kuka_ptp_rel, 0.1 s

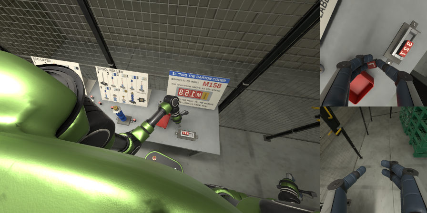R joints 73 -4 91 66 -57 40, 337 -685 154, 40 -71 -58, -90 -42 -11, 35, tips 0 -26 146, 12 25 147, -12 26 147. L joints -15 -1 95 39 -105 57, 426 44 96, 17 -15 -97, -76 -65 -3, 10, tips 0 14 145, 12 -10 145, -12 -18 147. Torso joints 816. Base. Head 26 63. Camera 89 26 952, 41 20 -89, 44 -90 0

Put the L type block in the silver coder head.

R: GRIP(34.7)
L: PTP_REL {A1 -2.98, A2 0.72, A3 -0.73, A4 -1.66, A5 -0.61, A6 -4.39}
L: GRIP(0.0)
